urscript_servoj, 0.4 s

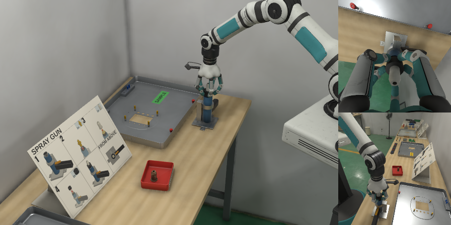R joints 0 52 78 0 50 108, 700 0 171, 0 0 -100, -31 -95 0, 40, tips 0 -28 146, 26 -10 146, 19 21 146, -15 24 147, -27 -8 146. Torso joints 851. Camera -487 1318 1191, 62 -57 -54, -67 -74 -1
servoj([0.0012, 0.9077, 1.3636, 0.0014, 0.8644, 1.8803])
rq_move(190)
set_thumb([0.000, -0.028, 0.146])
set_index([0.026, -0.010, 0.146])
set_middle([0.019, 0.021, 0.146])
set_ring([-0.015, 0.024, 0.147])
set_little([-0.027, -0.008, 0.146])
set_torso([0.851])

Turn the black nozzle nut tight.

servoj([0.0022, 0.9055, 1.3658, 0.0019, 0.8641, 1.8807])
rq_move(177)
set_thumb([0.000, -0.032, 0.146])
set_index([0.032, -0.011, 0.147])
set_middle([0.020, 0.026, 0.146])
set_ring([-0.019, 0.027, 0.147])
set_little([-0.032, -0.010, 0.146])
